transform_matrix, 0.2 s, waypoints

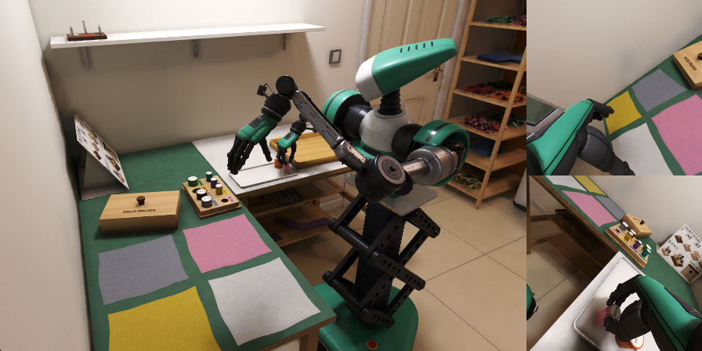R 113 -489 66, 0 0 -100, 100 6 0, 19, tips 15 29 124, 24 61 125, 6 66 125, -9 40 58, -21 40 53. L 565 -4 375, 0 1 -100, -100 0 0, 96, tips 15 12 123, 21 -106 124, 4 -106 125, -13 -107 122, -28 -104 102. Base. Camera 992 795 815, -45 -76 -47, -86 50 0
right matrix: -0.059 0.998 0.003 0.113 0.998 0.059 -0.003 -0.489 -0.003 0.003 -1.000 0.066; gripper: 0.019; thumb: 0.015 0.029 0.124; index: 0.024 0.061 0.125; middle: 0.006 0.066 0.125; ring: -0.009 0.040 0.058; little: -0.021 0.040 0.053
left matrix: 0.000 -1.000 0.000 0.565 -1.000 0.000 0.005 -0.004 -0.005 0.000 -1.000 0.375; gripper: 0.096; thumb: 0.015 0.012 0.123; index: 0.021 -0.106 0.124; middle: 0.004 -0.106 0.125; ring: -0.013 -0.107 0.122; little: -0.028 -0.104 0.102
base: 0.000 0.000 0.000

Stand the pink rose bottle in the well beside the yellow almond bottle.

right matrix: -0.060 0.998 0.003 0.113 0.998 0.060 -0.003 -0.489 -0.003 0.003 -1.000 0.086; gripper: 0.004; thumb: 0.016 0.042 0.121; index: 0.023 0.055 0.123; middle: 0.006 0.060 0.123; ring: -0.010 0.041 0.057; little: -0.021 0.041 0.051
